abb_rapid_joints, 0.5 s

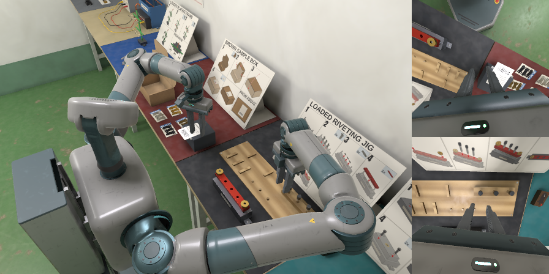R joints 103 29 -98 104 -79 86 83, 578 -104 916, -1 0 -100, -16 -99 0, 35. L joints 101 57 -80 134 107 -99 -68, 428 263 967, 1 -1 -100, -55 83 -1, 35. Torso joints 594. Base. Camera 28 -600 1804, 33 66 -68, 87 -49 -4
T_ROB_R: MoveAbsJ [103.1,29.0,-97.7,103.9,-78.7,86.2,82.6], vmax, fine, tool0;
T_ROB_R: g_MoveTo 35.0;
T_ROB_L: MoveAbsJ [100.8,57.1,-80.3,133.6,106.9,-98.8,-68.2], vmax, fine, tool0;
T_ROB_L: g_MoveTo 35.0;
Set_torso [594.4];
Set_base [0.0,0.0,0.0];

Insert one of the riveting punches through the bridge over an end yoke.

T_ROB_R: MoveAbsJ [101.6,27.5,-98.7,96.8,-80.3,85.5,84.8], vmax, fine, tool0;
T_ROB_L: MoveAbsJ [102.4,73.4,-77.8,125.6,107.1,-106.9,-70.5], vmax, fine, tool0;
Set_base [0.0,0.1,0.0];
